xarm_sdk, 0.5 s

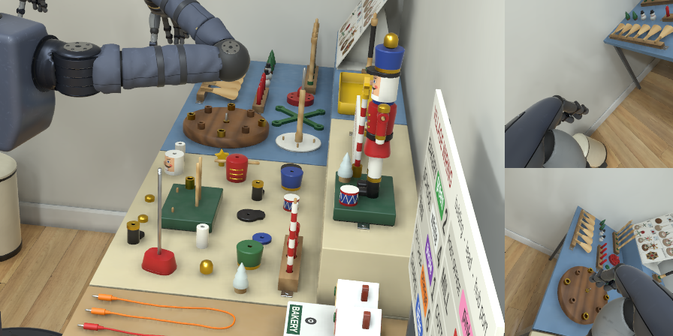R 468 -233 299, 0 0 -100, 100 0 0, 96, tips 15 -12 123, 21 106 124, 4 106 125, -13 107 122, -28 104 102. L 518 197 314, 0 0 -100, -100 0 0, 96, tips 15 12 123, 21 -106 124, 4 -106 125, -13 -107 122, -28 -104 102. Base. Camera -1450 -1155 953, 86 29 -42, 35 -94 5
right.set_servo_cartesian([467.5, -233.2, 298.9, -179.9, 0.0, 90.0])
right.set_gripper_position(850)
right.move_thumb(14.9, -12.0, 123.1)
right.move_index(21.1, 105.6, 124.2)
right.move_middle(3.9, 106.3, 125.3)
right.move_ring(-12.5, 106.7, 121.6)
right.move_little(-28.1, 104.4, 102.2)
left.set_servo_cartesian([517.8, 197.1, 313.8, 180.0, -0.1, -90.0])
left.set_gripper_position(850)
left.move_thumb(15.1, 12.0, 123.1)
left.move_index(21.1, -105.7, 124.2)
left.move_middle(4.0, -106.2, 125.3)
left.move_ring(-12.5, -106.9, 121.5)
left.move_little(-28.1, -104.4, 102.2)
base.move(0.0, 0.0, 0.0)

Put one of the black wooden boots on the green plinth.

right.set_servo_cartesian([466.4, -235.1, 298.9, -180.0, 0.0, 90.0])
left.set_servo_cartesian([517.9, 195.0, 314.7, 180.0, 0.0, -90.0])
base.move(0.3, -0.1, -10.7)
